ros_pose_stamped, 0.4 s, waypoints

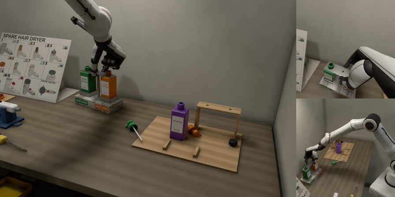R 727 286 979, -9 37 -92, 97 25 1, 22, tips 22 36 176, 21 94 178, 9 64 89, -15 61 79, -31 59 72. Base. Camera 89 -631 1306, 67 65 -37, 71 -71 4
pose: {position: {x: 0.7274, y: 0.2860, z: 0.9793}, orientation: {x: -0.598, y: -0.777, z: -0.124, w: 0.151}}
gripper: {position: 0.0220}
thumb: {thumb_x: 0.0222, thumb_y: 0.0357, thumb_z: 0.1764}
index: {index_x: 0.0212, index_y: 0.0941, index_z: 0.1781}
middle: {middle_x: 0.0093, middle_y: 0.0639, middle_z: 0.0890}
ring: {ring_x: -0.0145, ring_y: 0.0612, ring_z: 0.0791}
little: {little_x: -0.0314, little_y: 0.0593, little_z: 0.0720}
base: {forward: 0.0000, left: 0.0000, turn_left: 0.000}

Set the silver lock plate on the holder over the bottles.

pose: {position: {x: 0.7273, y: 0.2861, z: 0.9794}, orientation: {x: -0.602, y: -0.775, z: -0.120, w: 0.149}}
gripper: {position: 0.0247}
thumb: {thumb_x: 0.0220, thumb_y: 0.0335, thumb_z: 0.1764}
index: {index_x: 0.0209, index_y: 0.0965, index_z: 0.1782}
middle: {middle_x: 0.0093, middle_y: 0.0639, middle_z: 0.0892}
ring: {ring_x: -0.0147, ring_y: 0.0617, ring_z: 0.0786}
little: {little_x: -0.0303, little_y: 0.0593, little_z: 0.0726}
